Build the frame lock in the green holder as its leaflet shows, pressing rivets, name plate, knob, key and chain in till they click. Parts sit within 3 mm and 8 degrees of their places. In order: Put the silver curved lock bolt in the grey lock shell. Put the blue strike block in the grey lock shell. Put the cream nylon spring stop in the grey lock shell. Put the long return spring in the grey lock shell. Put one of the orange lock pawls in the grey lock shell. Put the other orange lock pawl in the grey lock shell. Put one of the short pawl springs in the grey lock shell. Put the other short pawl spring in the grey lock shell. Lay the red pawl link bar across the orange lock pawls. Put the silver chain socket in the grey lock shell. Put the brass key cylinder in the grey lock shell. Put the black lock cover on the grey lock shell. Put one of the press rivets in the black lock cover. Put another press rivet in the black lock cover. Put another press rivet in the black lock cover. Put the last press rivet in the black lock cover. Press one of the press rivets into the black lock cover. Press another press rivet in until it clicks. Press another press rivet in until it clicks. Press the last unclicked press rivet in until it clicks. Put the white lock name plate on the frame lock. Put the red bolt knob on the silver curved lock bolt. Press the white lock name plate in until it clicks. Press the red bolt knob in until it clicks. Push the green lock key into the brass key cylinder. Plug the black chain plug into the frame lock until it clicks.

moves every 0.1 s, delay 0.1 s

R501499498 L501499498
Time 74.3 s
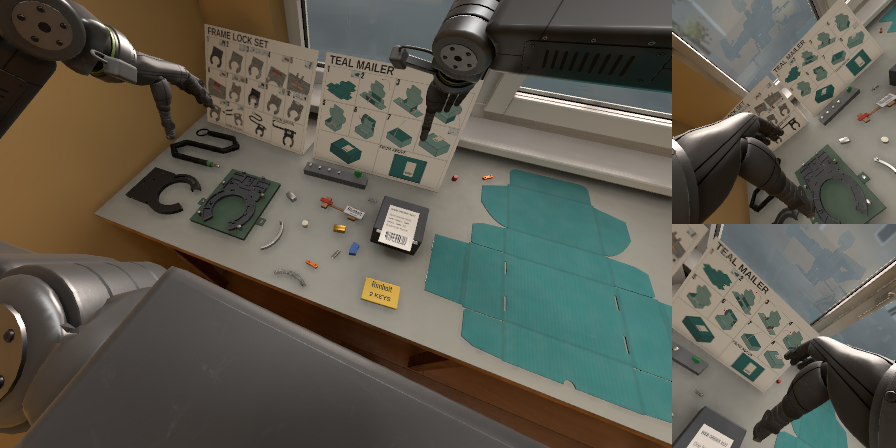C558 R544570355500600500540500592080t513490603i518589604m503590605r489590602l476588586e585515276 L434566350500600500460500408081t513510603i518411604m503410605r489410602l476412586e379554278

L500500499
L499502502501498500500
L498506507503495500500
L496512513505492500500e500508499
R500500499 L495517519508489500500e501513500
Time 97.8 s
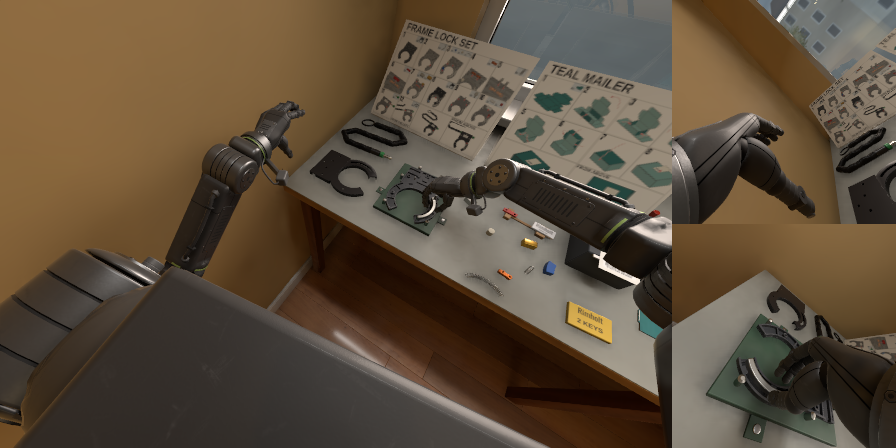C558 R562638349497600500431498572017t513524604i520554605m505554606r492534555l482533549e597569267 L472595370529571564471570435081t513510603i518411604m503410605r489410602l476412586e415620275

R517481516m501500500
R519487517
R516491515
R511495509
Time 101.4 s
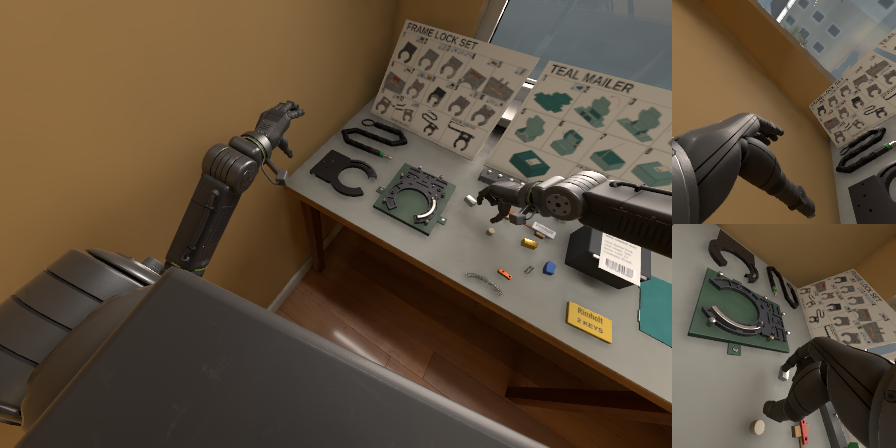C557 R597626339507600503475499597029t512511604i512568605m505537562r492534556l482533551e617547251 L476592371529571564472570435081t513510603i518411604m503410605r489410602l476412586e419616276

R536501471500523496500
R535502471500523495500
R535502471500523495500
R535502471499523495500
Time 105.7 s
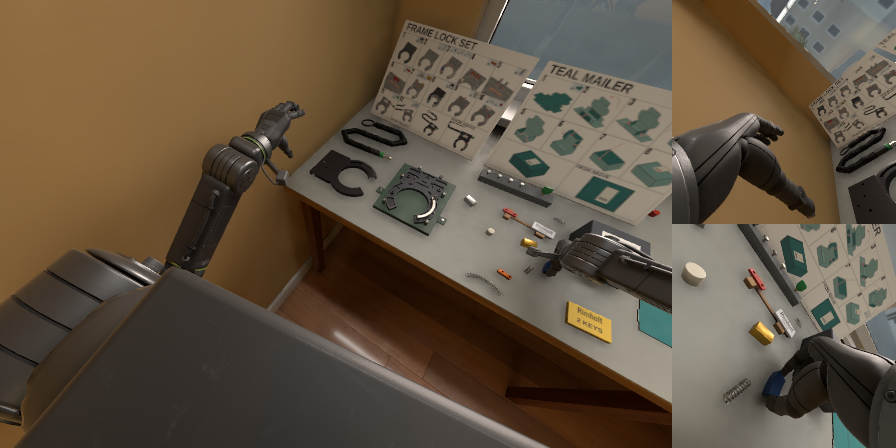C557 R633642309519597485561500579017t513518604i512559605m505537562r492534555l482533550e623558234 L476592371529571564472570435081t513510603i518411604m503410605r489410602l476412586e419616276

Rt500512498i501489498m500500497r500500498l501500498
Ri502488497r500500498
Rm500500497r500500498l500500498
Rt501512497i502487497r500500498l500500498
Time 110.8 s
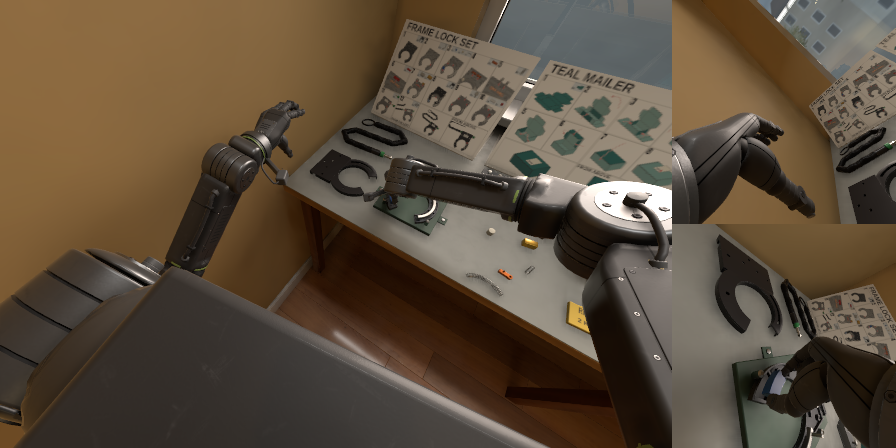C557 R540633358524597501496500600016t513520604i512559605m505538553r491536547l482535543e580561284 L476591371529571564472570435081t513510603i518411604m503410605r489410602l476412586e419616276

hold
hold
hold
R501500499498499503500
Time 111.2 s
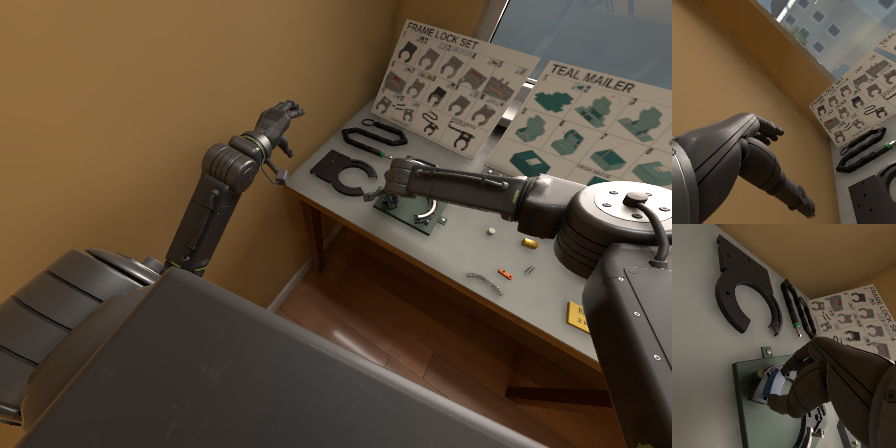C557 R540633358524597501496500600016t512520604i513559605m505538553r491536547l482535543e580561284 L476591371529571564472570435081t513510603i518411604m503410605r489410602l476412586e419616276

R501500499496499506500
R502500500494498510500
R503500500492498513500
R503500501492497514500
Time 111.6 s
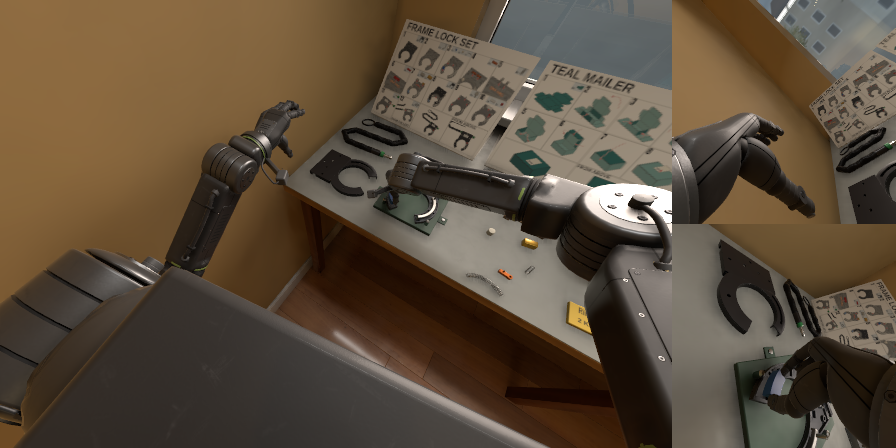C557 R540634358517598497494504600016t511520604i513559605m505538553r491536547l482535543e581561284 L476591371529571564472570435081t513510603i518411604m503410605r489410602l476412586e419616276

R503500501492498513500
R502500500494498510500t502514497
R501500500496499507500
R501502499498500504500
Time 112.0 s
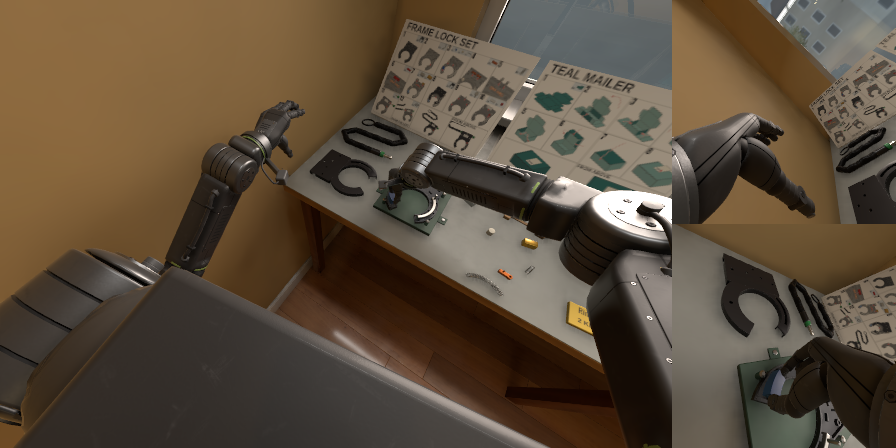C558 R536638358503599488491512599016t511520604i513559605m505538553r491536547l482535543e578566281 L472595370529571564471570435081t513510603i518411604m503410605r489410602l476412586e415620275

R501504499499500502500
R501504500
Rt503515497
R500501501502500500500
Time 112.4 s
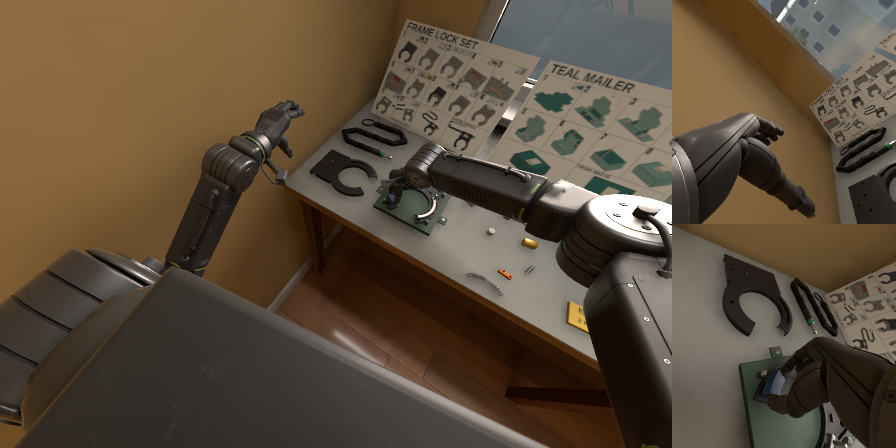C557 R540636359501599487490513599016t512519604i513559605m505538553r491536547l482535543e583564282 L476591371529571564472570435081t513510603i518411604m503410605r489410602l476412586e419616276

R500500500505501500500
R500501498510501501500e508500496
R501501496512502501500
R502501495510501501500
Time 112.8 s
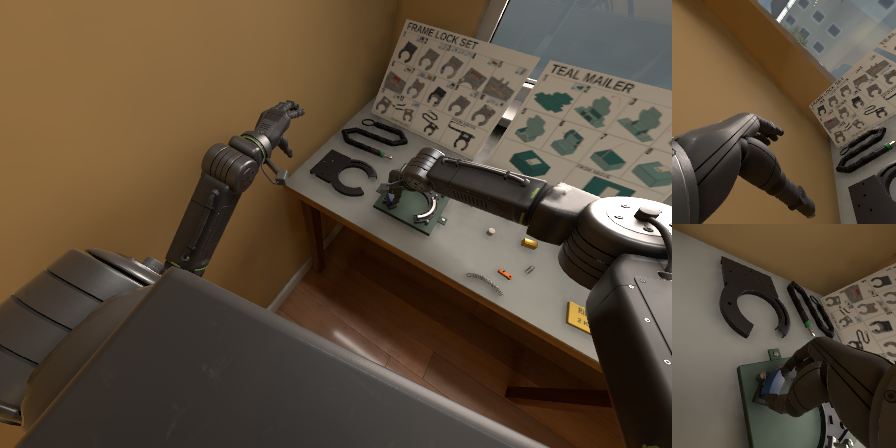C557 R540636359501600494491506599016t513519605i513558605m505538553r491536547l482535543e584564282 L476591371529571564472570435081t513510603i518411604m503410605r489410602l476412586e419616276

R502500496
R502500497
R502499498
R501499498501500495500
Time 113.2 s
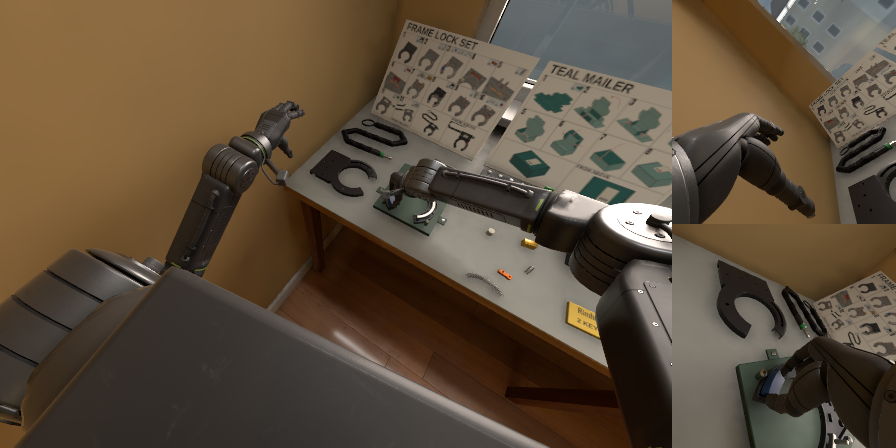C557 R541637359500600500491500600016t513519605i513558605m505538553r491536547l482535543e587565280 L476592371529571564472570435081t513510603i518411604m503410605r489410602l476412586e419616275

R499499498501501489500
R497500498501501485500
R496501499501501484500
R496501499502501486500
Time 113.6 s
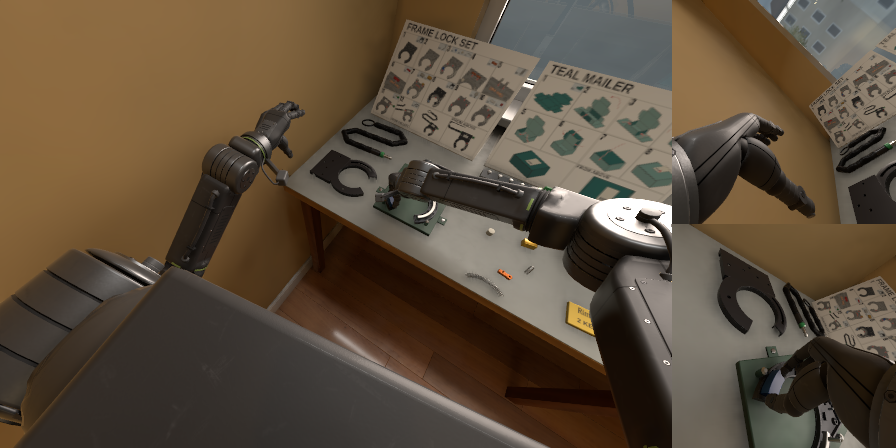C557 R541637359512599501492500600016t514519605i513558605m505538553r491536547l482535543e584565281 L476592371529571564472570435081t513510603i518411604m503410605r489410602l476412586e419616275

R497501499502501488500
hold
R499500499
R499500499500500499500
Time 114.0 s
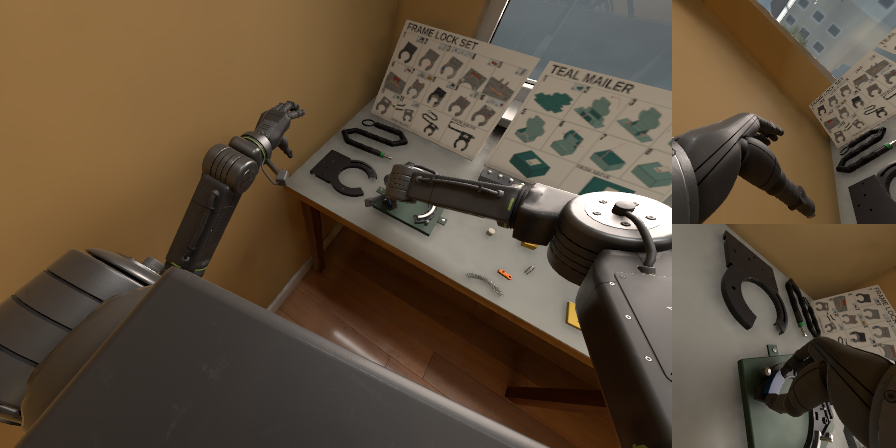C557 R540638359524597502493499600016t514519605i513558605m505538553r491536547l482535543e580564284 L476592371529571564472570435081t513510603i518411604m503410605r489410602l476412586e420616275

hold
hold
hold
Rt500508498i500493498
Rt501500500i500499500
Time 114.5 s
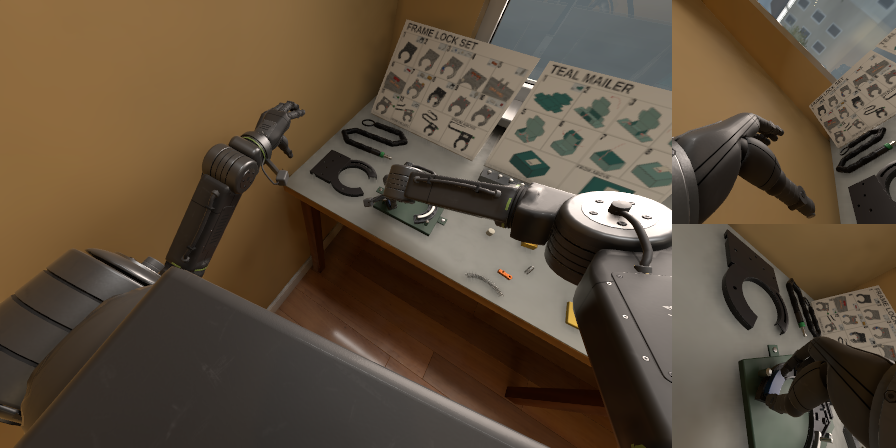C557 R540638359524597502493500600016t513519605i513558605m505538553r491536547l482535543e579564284 L476592371529571564472570435081t513510603i518411604m503410605r489410602l476412586e419616275

Rt500499500i500501500
Rt500498500i500501500
Rt500498500i500502500
Rt500497500i500502500
Rt500496500i500503500
hold
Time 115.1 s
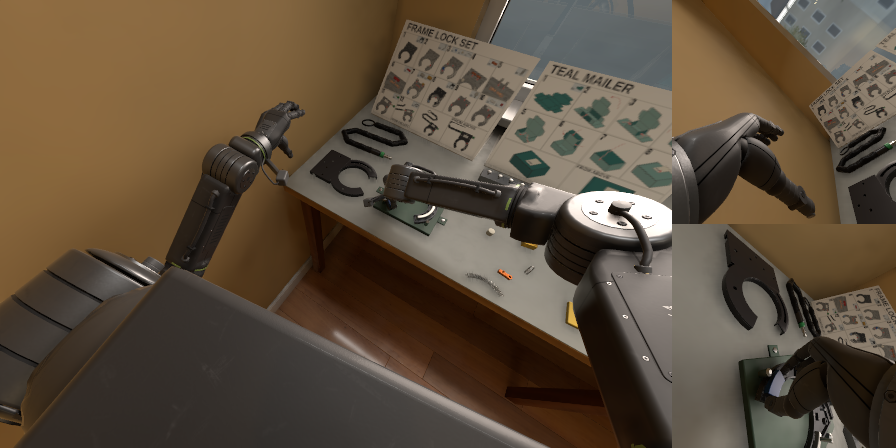C557 R540638359524597502493500600022t513515605i513562605m505538553r491536547l482535543e579564284 L476592371529571564472570435081t513510603i518411604m503410605r489410602l476412586e419616275

hold
Rm500499503r500500502l500500502
R501498499m500500505r500499503l500499503
R501495499t500501500m500500505r500499506l501498505
R501490499m500500505r500499505
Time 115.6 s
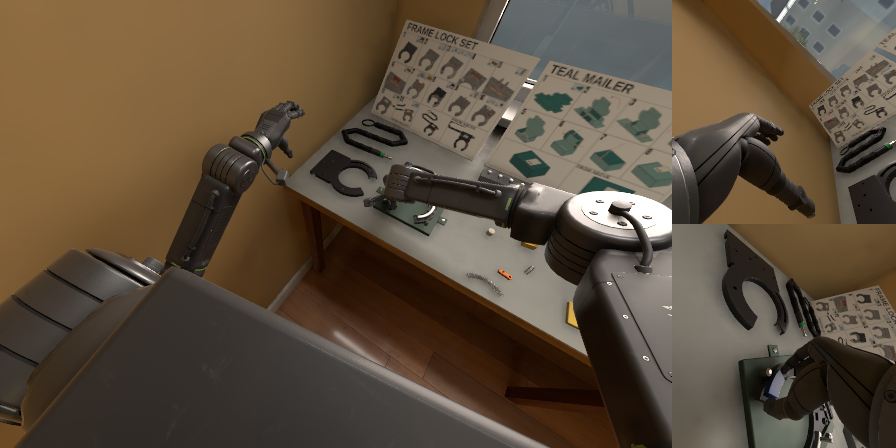C557 R540638359524597502493500600025t513513605i513564605m505537556r491535549l481534545e579564284 L476592371529571564472570435081t513510603i518411604m503410605r489410602l476412586e419616275

R501483498i500501500m500500504l500500502e503488501
R504479498m500499504r500500502l500500501
R508477499r500500502l500500501
R513480500
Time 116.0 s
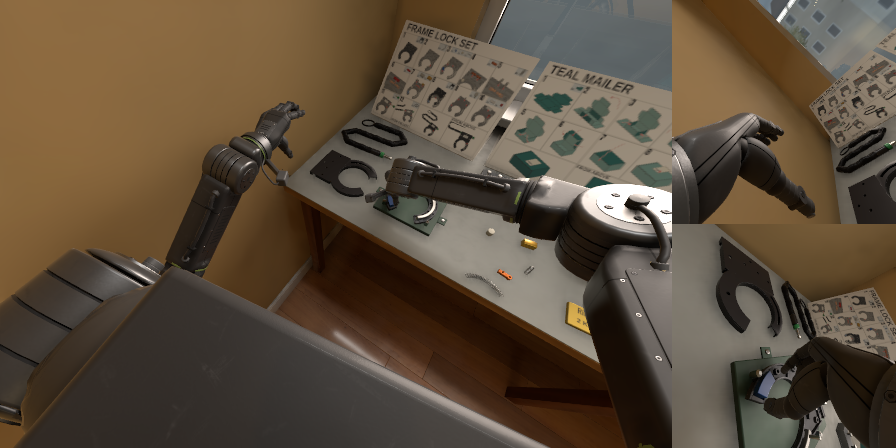C557 R543638356524597502492499600024t513514605i513565605m505537562r491534554l482533548e583567282 L478597368528571564472570435081t513510603i518411604m503410605r489410602l476412586e422621272

R515485500l500500501
R513490500
Rl501500501
hold
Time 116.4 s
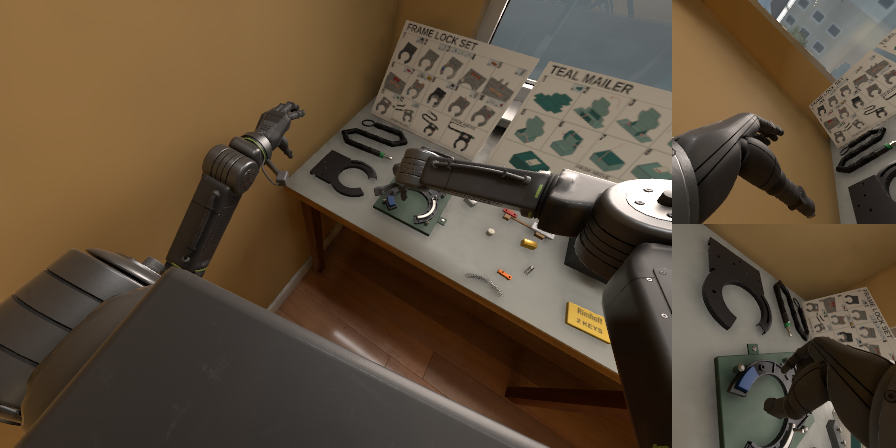C557 R547633357524597502492499600024t513514605i513565605m505536562r491534555l482533549e586563281 L478597368528571564472570435081t513510603i518411604m503410605r489410602l476412586e422621272

hold
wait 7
R509496495500500501500t500501500i500499500
R519493492500501502500t500506499i500495499m500500499
R532493487500502503500t500502500i500498500m500501500e527492485
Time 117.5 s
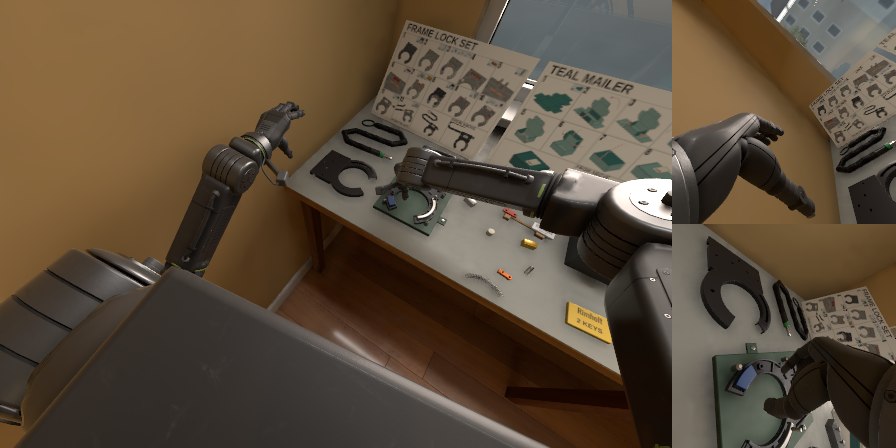C557 R547633357524597502492500600024t513514605i513565605m505536562r491534555l482533550e588563280 L478597368528571564472570435081t513510603i518411604m503410605r489410602l476412586e422621272

R543495484500503504500t500504500i500497500e533492480
R551498481499503505500t500508499i501492499m500500499r500500498l500500499
R556500479499504506500t500502500i500499500m500500501r500499500l500499500
R559501478499504507500t499498500l500500501
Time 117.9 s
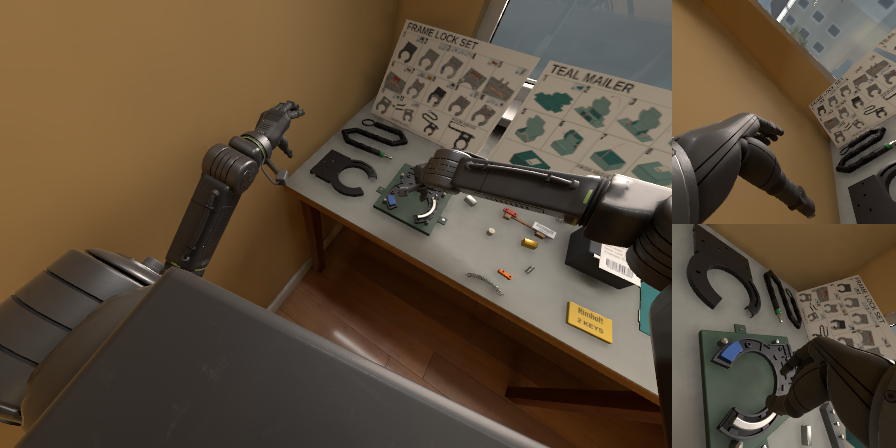C557 R558626354520598502496499600016t513519604i513560605m505537562r491534555l482533550e596555276 L476592371529571564472570435081t513510603i518411604m503410605r489410602l476412586e419616276

R561503477500504507500i499504501m500500501l500500501e536498464
R561504477500504506500
R560503477500504506500
R560504477500504506500
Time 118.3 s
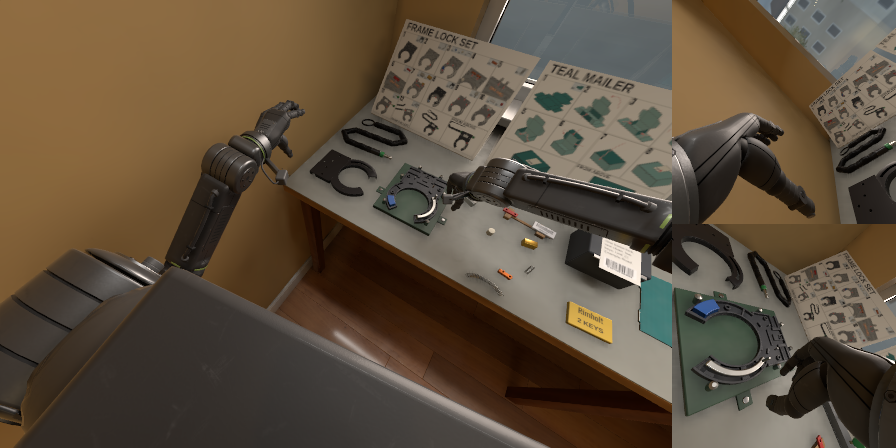C558 R573630346513599501501499600019t513518604i513561605m505537563r491533555l482533550e604558262 L472595370529571564471570435081t513510603i518411604m503410605r489410602l476412586e415619275

R559505477500504506500
R555508479500504506500
R548511481500503505500e512500478
R538515485500503504500e507502486
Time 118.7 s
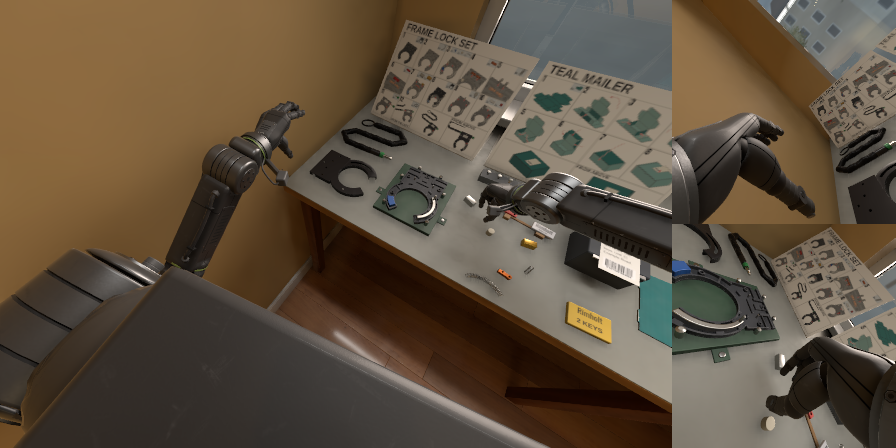C557 R599634338505600500504500600019t512517604i513561605m505537563r491533555l482533550e619560249 L478597368528571564472570435081t513510603i518411604m503410605r489410602l476412586e422621273

R528517489500502503500e504506491
R518516493500502503500e501507497
R512512495e500506499
R506507497e499504501
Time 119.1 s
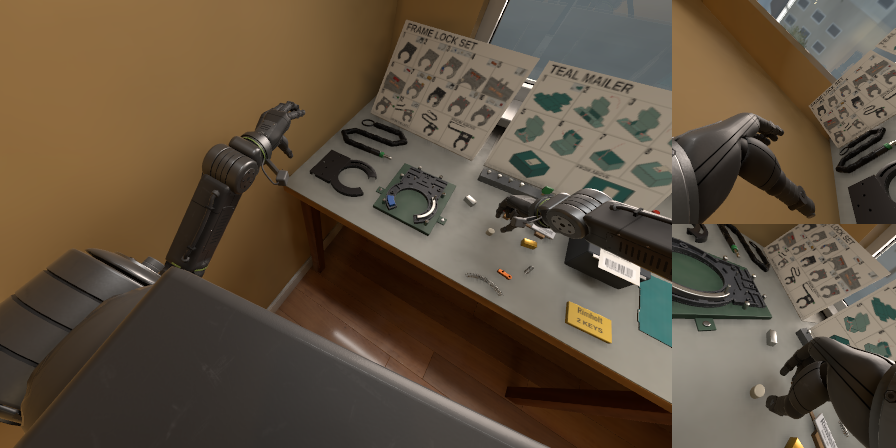C557 R608634336501600500507500600019t512517604i513561605m505537563r491533555l482533550e619556247 L476592371529571564472570435081t513510603i518411604m503410605r489410602l476412586e419616276

hold
hold
hold
hold
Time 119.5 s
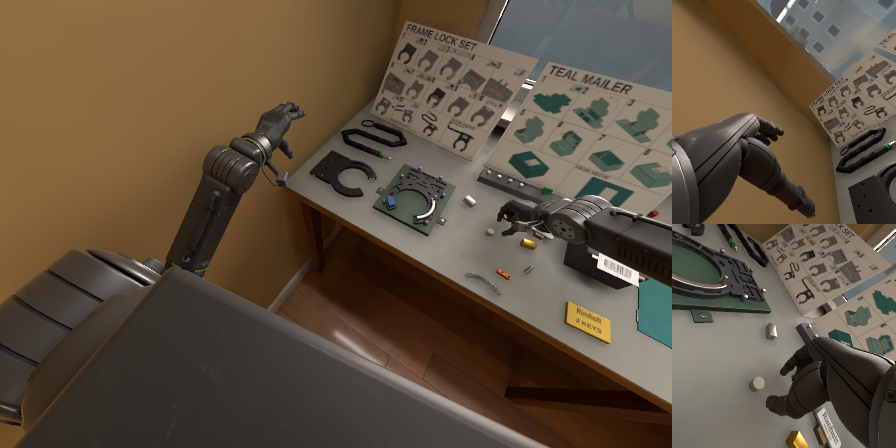C557 R611642334500600500507500600019t512517604i513561605m505537563r491533555l482533550e621563245 L478597368528571564472570435081t513510603i518411604m503410605r489410602l476412586e422621272

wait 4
R499499499
R498499499
hold
hold
hold
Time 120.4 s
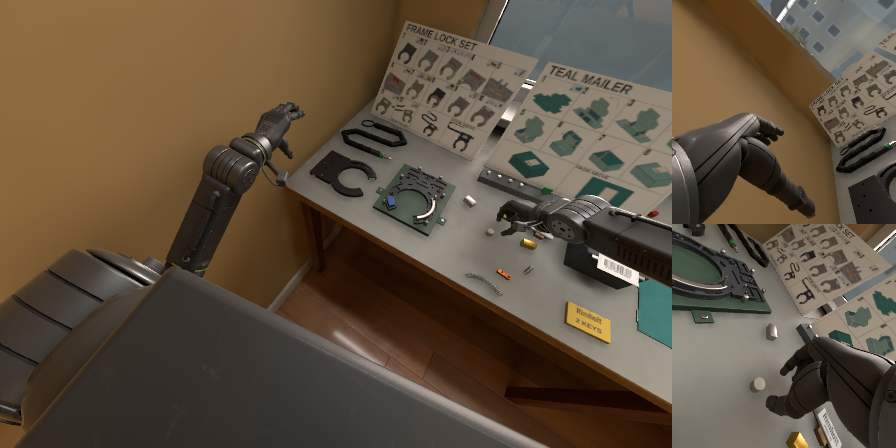C557 R611642334500600500507500600019t512517604i513561605m505537563r491533555l482533550e621563245 L478597368528571564472570435081t513510603i518411604m503410605r489410602l476412586e422621272

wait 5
R495502499
R491505499
R488510499
R489513499
R492512499
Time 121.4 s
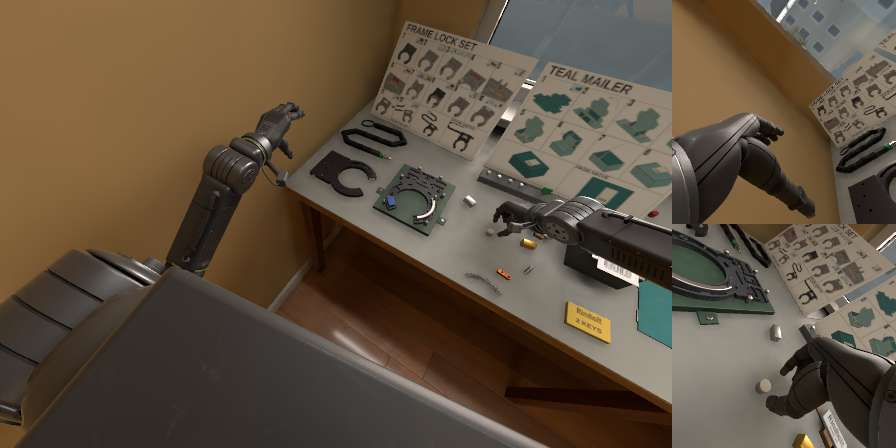C557 R609643334500600500507500600019t512517604i513561605m505537563r491533555l482533550e621564246 L478597368528571564472570435081t513510603i518411604m503410605r489410602l476412586e422621272

R496509499
R498505499
hold
hold
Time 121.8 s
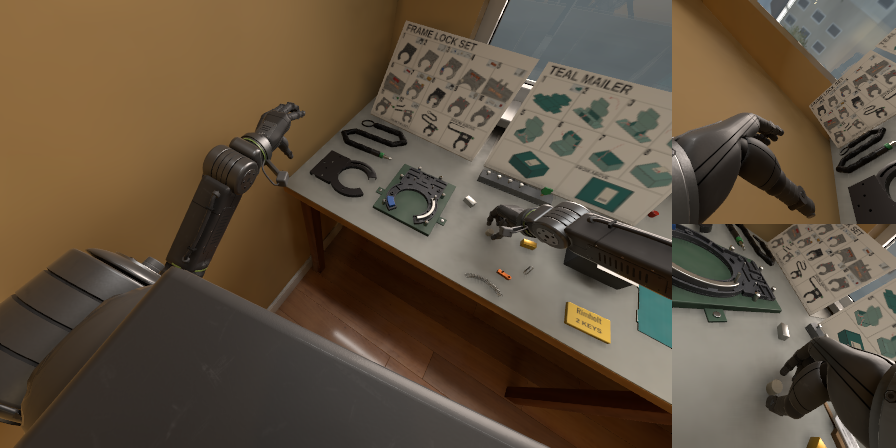C557 R607647334500600500507500600019t512517604i513561605m505537563r491533555l482533550e620566246 L478597368528571564472570435081t513510603i518411604m503410605r489410602l476412586e422621272

hold
Rt500503500i500497500
R500499499t500505500i500494500
Rt500505500
Rt500505500i500494500
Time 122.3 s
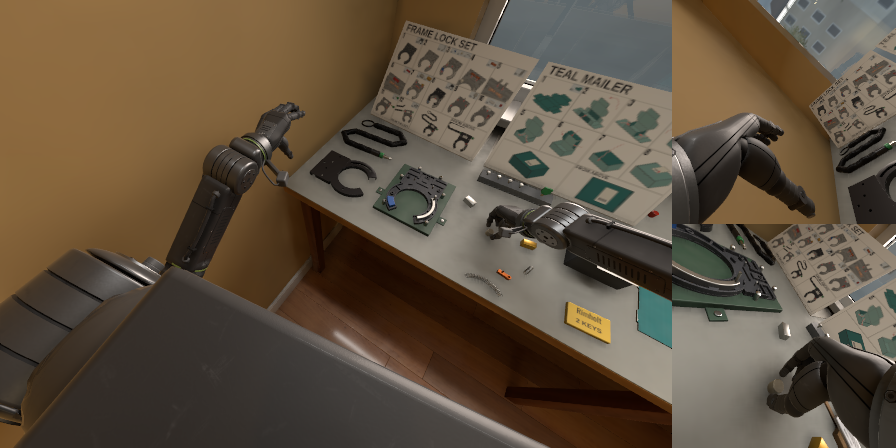C557 R607647334500600500507500600014t513521604i513558606m505537562r491533555l482533550e620566246 L478597368528571564472570435081t513510603i518411604m503410605r489410602l476412586e422621272

Rt500504500i500494500
Rt500504500i500494500
Rt500504500i501494500
Rt500501500i500498499
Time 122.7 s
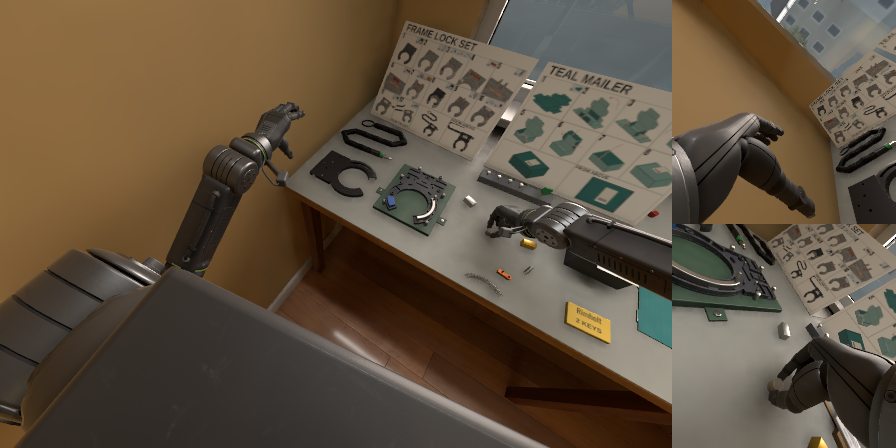C557 R607647334500600500507500600007t513525605i513552606m505537562r491533555l482533550e620566246 L478597368528571564472570435081t513510603i518411604m503410605r489410602l476412586e422621272

Rt500506498i501493497m500500499l500500499
Rt501512496i502488495m500500497r500500498l501500498
Rt502515495i503485495
Rt502515495m500500497r500500497l501500498
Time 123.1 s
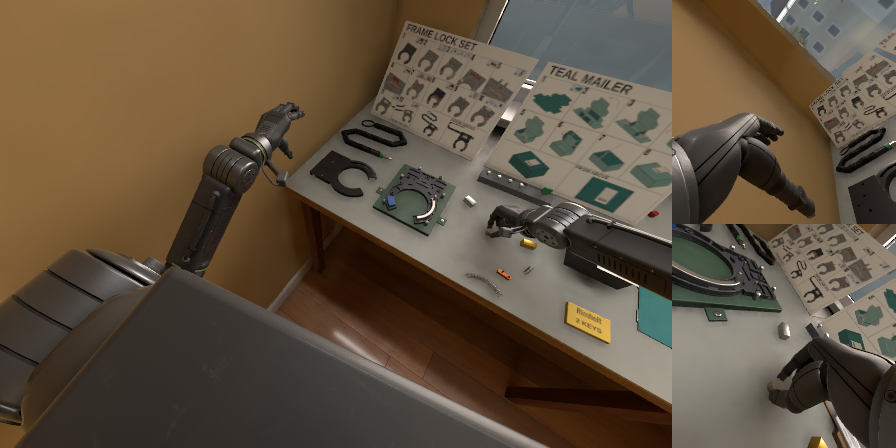C557 R607647334500600500507500600005t512526604i513550605m505537561r491533554l482533549e620566246 L478597368528571564472570435081t513510603i518411604m503410605r489410602l476412586e422621272

Ri502486495m500500497l501500498
Rr500500498
Rm500500497r500500498l500500498
hold
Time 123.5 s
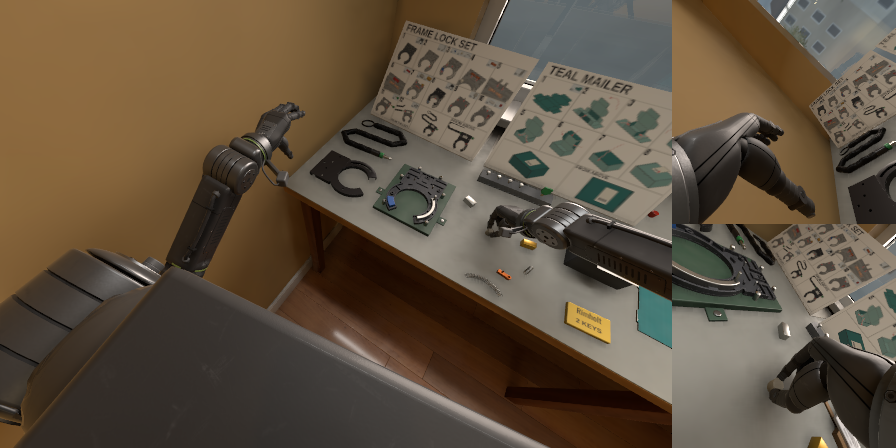C557 R607647334500600500507500600005t513526604i513550605m505537557r492533552l483533547e620566246 L478597368528571564472570435081t513510603i518411604m503410605r489410602l476412586e422621272

Rm500500498r500500498l500500498
R499496499m500500498r500500498
R499492499
R497483501m500500498r500501498l500501499
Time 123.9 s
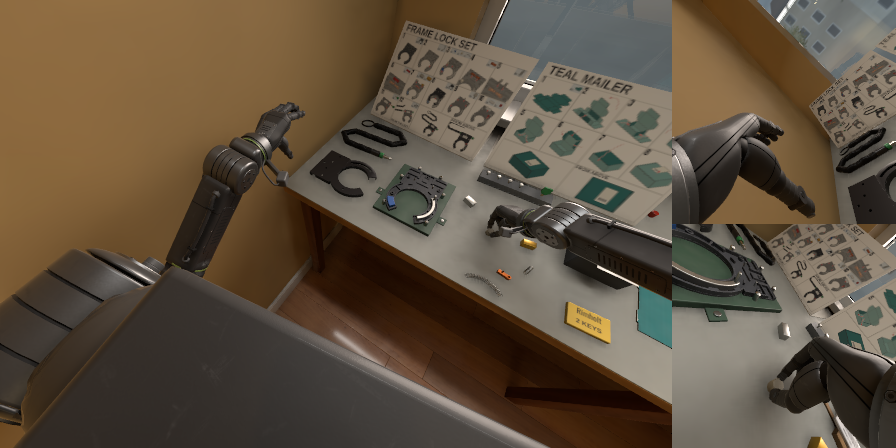C557 R607647334500600500507500600005t513526604i513550605m505537555r492533549l482533545e620566246 L478597368528571564472570435081t513510603i518411604m503410605r489410602l476412586e422621272

R494474503
R485469510
R473469518e493486518
R461476526m500501499r500501499l500501499e486490528
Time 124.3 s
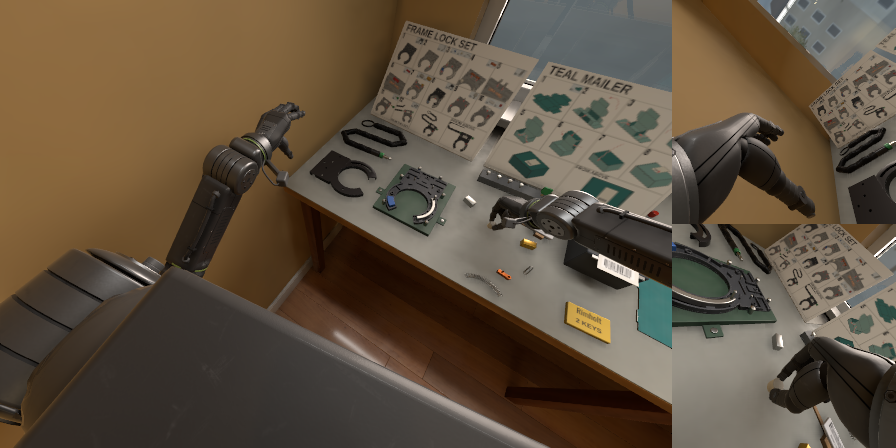C557 R604639336500600500507500600005t513526604i513550605m506537553r492534548l482534544e621563246 L478597368528571564472570435081t513510603i518411604m503410605r489410602l476412586e422621272

R453486532e479496536
R449493535e473502541
R448497535e469507542
R448498535e466507540
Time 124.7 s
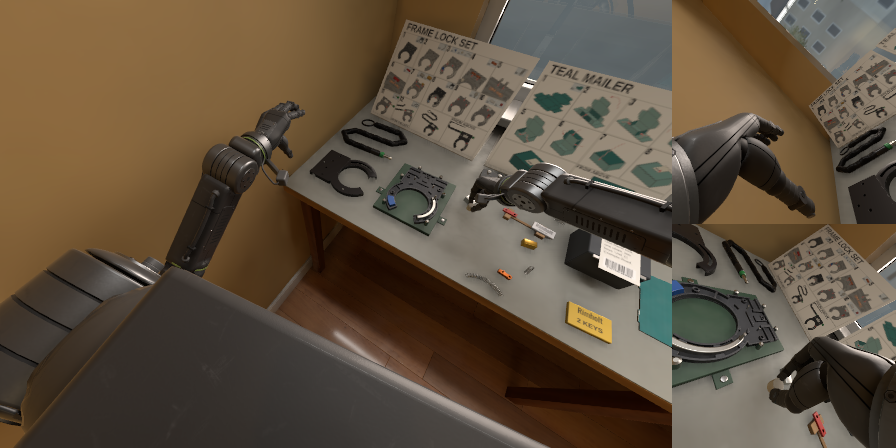C557 R587628348500600500508500600005t513526604i513550605m506538553r492535547l482535543e612555258 L476592371529571564472570435081t513510603i518411604m503410605r489410602l476412586e419616275

R448499535r500501500e463507538
R448500535e459507537
R448500535e455507536
R450501534
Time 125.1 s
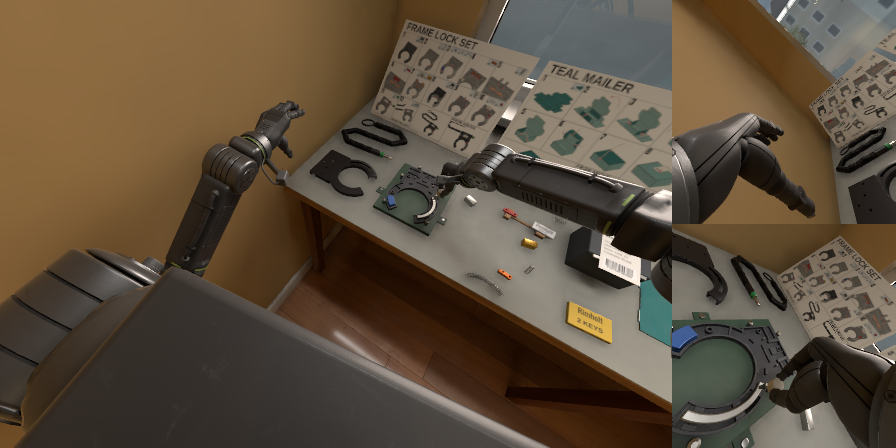C558 R566632359500600499508501600005t513526604i513550605m506538553r492535547l482535543e596561270 L472595370529571564471570435081t513510603i518411604m503410605r489410602l476412586e415620275

R454503531
R461507526
R470511520
R479513514
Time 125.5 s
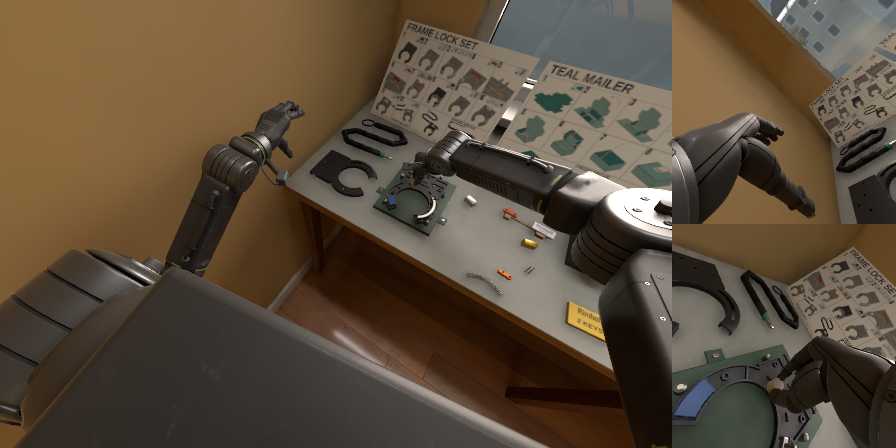C558 R551634370500600499508501600005t513526604i513550605m506538553r492536547l482535543e581564280 L472595370529571564471570435081t513510603i518411604m503410605r489410602l476412586e415620275

R486511509
R492508504
hold
hold
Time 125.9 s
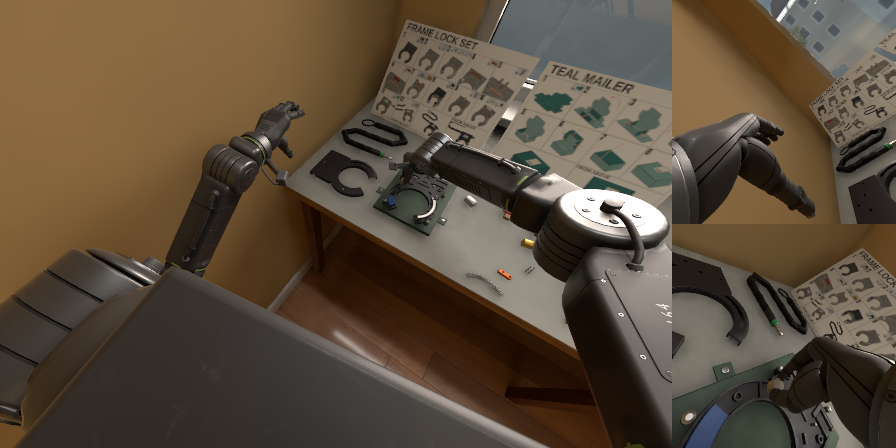C558 R546637373500600500508500600005t513526604i513550605m506538553r492536547l482535543e572568284 L472595370529571564471570435081t513510603i518411604m503410605r489410602l476412586e415620275

R500500499
hold
hold
hold
hold
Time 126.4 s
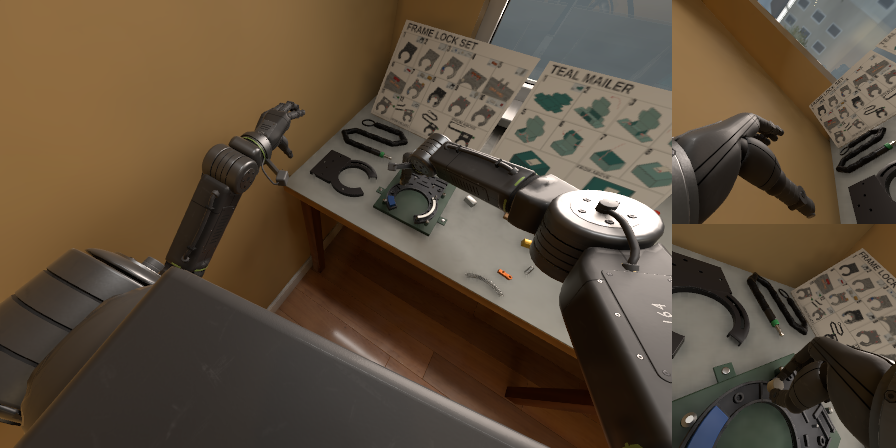C557 R550634375500600500508500600005t513526604i513550605m506538553r492536547l482535543e576565285 L476592371529571564472570435081t513510603i518411604m503410605r489410602l476412586e419616275

hold
R501499498
R502499498
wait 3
Rt503514496
hold
